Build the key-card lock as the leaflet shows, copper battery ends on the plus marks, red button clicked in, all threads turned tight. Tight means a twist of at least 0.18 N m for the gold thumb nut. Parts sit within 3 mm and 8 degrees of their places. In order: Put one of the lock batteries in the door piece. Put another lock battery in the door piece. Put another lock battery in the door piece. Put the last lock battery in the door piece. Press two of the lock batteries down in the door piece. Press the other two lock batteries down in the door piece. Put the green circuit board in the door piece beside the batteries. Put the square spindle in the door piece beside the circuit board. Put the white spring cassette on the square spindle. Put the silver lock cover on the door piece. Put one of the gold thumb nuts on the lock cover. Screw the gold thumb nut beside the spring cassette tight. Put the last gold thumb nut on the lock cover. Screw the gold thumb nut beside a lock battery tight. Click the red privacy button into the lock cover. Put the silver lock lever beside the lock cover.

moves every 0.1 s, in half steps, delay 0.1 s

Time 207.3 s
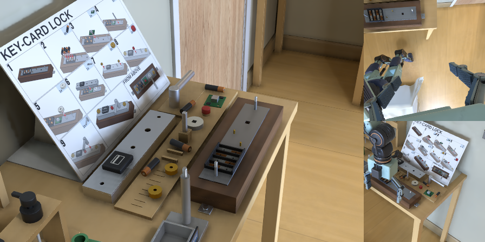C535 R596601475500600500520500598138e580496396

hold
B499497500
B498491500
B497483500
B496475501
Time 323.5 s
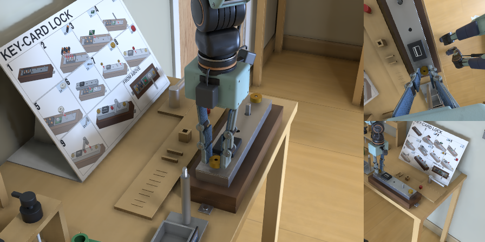C535 R511643433500600499578500437024e537510378

R497500500501614498500
R497500500501614498500
R497500500502606501500
R497498500502566501500
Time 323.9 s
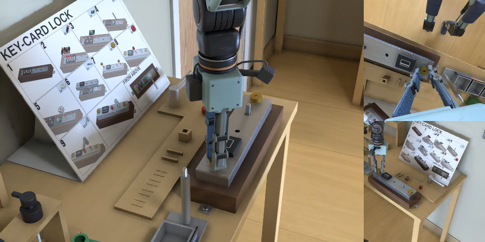C535 R511643433500600499504499400024e532515370

hold
hold
hold
R496498502500500500510
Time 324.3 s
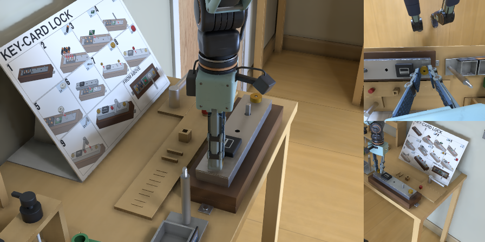C535 R511643433499600500484500401024e532516369

R496498502500500500508
R500500500
hold
R501502498500472500500e503496502
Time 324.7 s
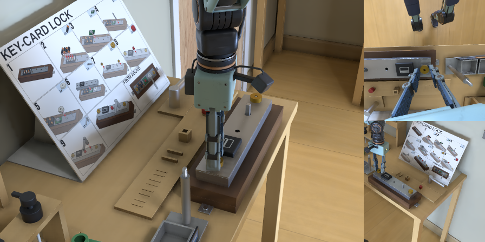C535 R510643433499600500483500401032e531516369

R501502498500426500500
R500500500500396500500
R502500501500390500500
R500500500500384500500
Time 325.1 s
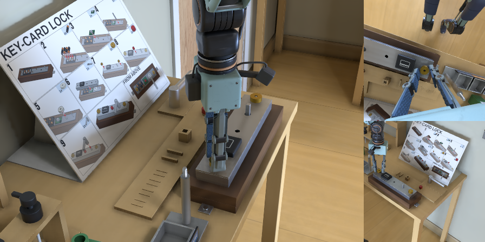C535 R511643433500600500539500408032e536511375

R500500500500384500500
R500500500500386500500
R500500500498386499500
R500500500498388499500
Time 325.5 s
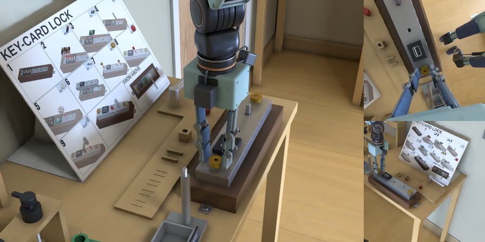C535 R511643433500600500596500472032e541507384

R502500501500388500500e519490528
R502500501500386500500
R501500498500386500500
R500500500499388502500
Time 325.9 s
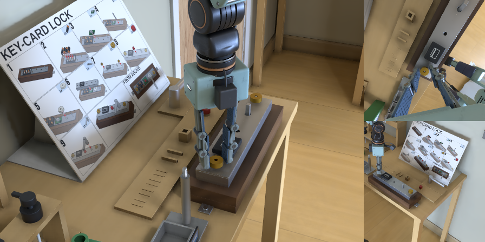C535 R511643433501600500584499555032e546505390

R500500500498388499500
R500500500498384499500
R500500500500388500500
R502502501500386500500
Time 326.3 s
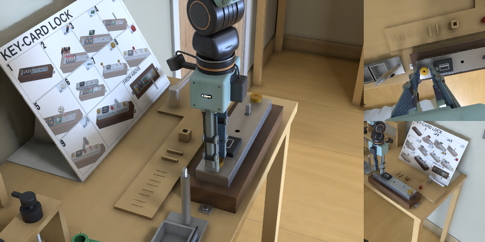C535 R510643433501600500513500599032e550503397

R500500500498388499500
R500500500498388499500
R500500500499388502500e514498521
R500500500499386502500
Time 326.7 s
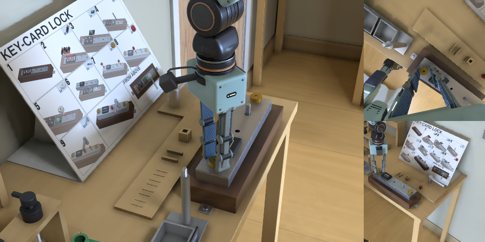C535 R511643433501600501433500574032e553502402

R500500500500386500500
R500502500500386500500
R500502500500384500500
R500500500498406499500
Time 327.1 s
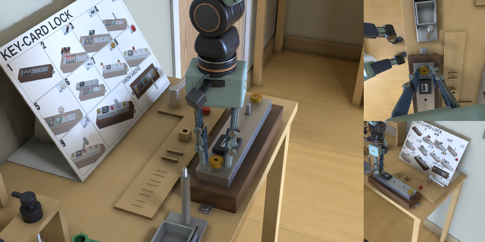C535 R510643433500600501400500497032e557502408

R500500500498436499500
R500500500500466500485
hold
R500500500499498502500
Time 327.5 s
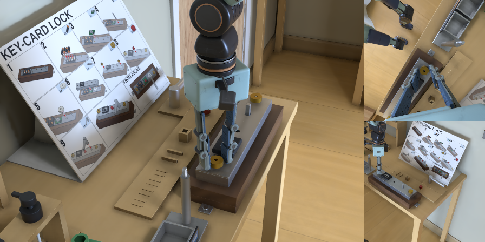C535 R511643433500600501410500456029e558502410

hold
R500500500500500500500
hold
R500500500500528500500
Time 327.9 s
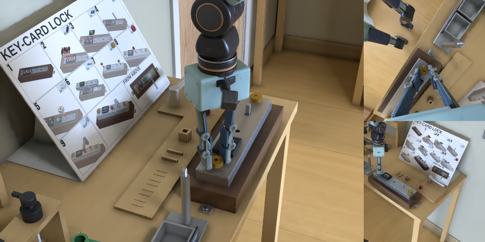C535 R510643433500600500410500456025e558502410

R500500500500574500500
R500500500501606498500
R500500500501616498500
R500500500500614500500
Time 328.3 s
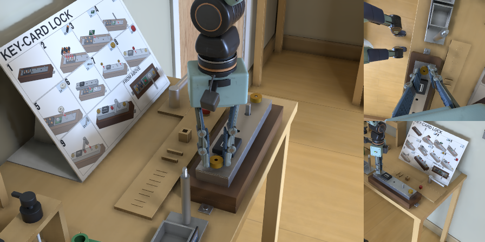C535 R511643433500600500401500513025e555502406

R500500500502618501490e480502467
R500500500503616500500
R497500500501616498500
R499500502500616500500
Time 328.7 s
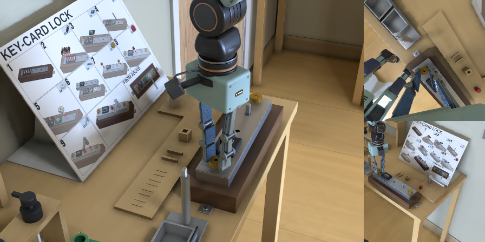C535 R511643433500600501448500585025e551503400

R499500502502616501500
R499500502503618500500
R499500502503618500500
R499500502503618500500
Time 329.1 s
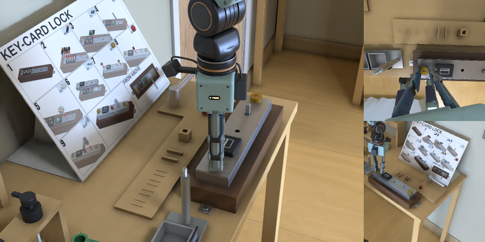C535 R511643433501600500533500594024e547504394

R500500503502616501500e476510466
R500500503502618501500
R500500503501616498500
R500500503501618498500
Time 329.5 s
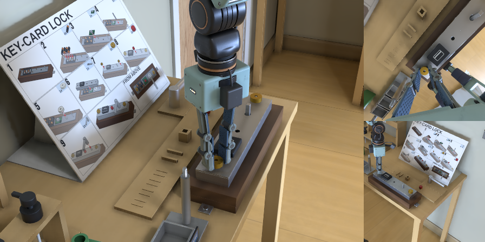C535 R511643433500600499594500534024e543506387

R500500503501618498500
R500500503501616498500
R500500503501618498500
R500500503501618498500
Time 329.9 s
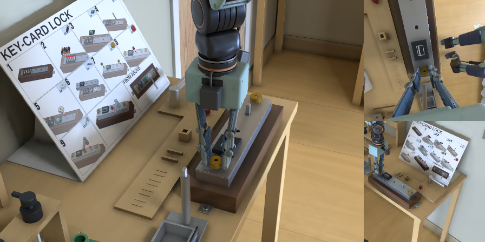C535 R511643433499600499586500448024e538509380

R500500503501616498500e470528454
R500500503501618498500
R499500502501616498500
R499500502501590498500
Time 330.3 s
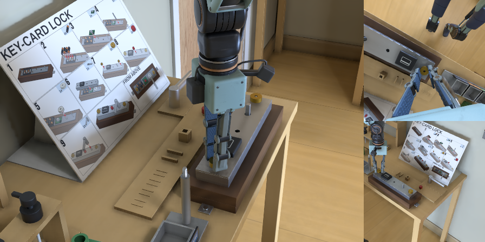C535 R511643433499600499514499401024e532515371

R499500502501544498500
hold
hold
R499500502500500500510
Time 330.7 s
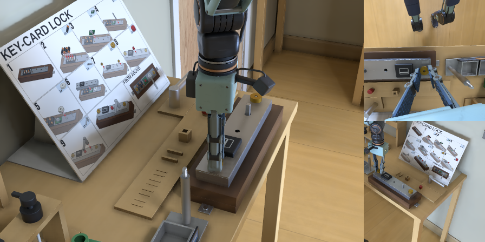C535 R511644433500600500484500401024e531517369

R499500502500500500508
hold
hold
hold
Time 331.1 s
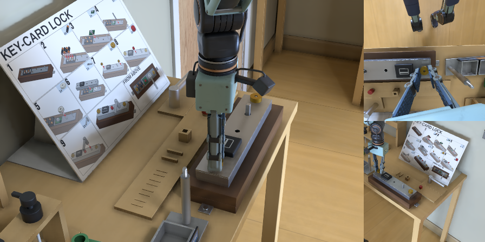C535 R511643433499600500483500401027e531517369

R503502500
R503502500500490500500
R503502500500450500500
R501500498500408500500
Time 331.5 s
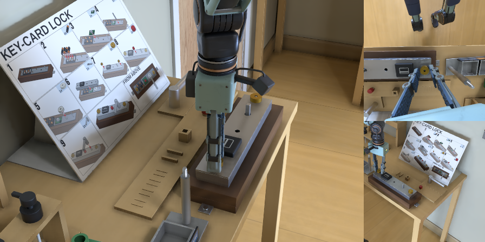C535 R511644433499600500491500400032e532516371

R500498500500390500500
R500500500500388500500
R500500500500388500500
R500500500500384500500e521482532
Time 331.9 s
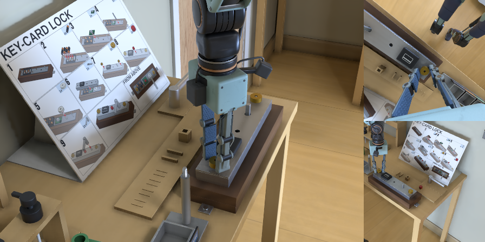C535 R511644433500600500567500426032e538510379

R500500500498388499500
R500500500498386499500
R500500500500384500500
R501500498500384500500
